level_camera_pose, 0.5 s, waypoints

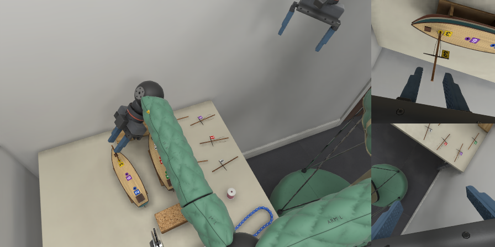R 337 497 668, -27 96 -11, -89 -20 41, 110. L -245 731 444, -60 70 -40, 55 0 -83, 36. Camera 895, -2 81 58, 100 2 0
R584624417473596489411480541110 L439683361440570460555500417036

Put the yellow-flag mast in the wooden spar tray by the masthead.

L437684360440570461555501416036
